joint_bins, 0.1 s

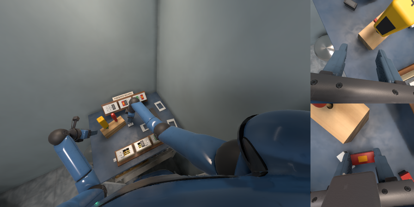R joints -21 37 50 17 -76 -60, 624 62 63, 7 34 -94, 98 -21 0, 46. L joints 24 5 116 21 -100 141, 512 316 178, 46 -19 -87, -39 -92 0, 58. Torso joints 750. Base. Camera 104 -21 850, 60 -18 -78, -28 -96 0

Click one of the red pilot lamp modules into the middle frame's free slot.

127 115 154 128 115 129 100 128 128 128 128 128 128 157 128 128 128 128
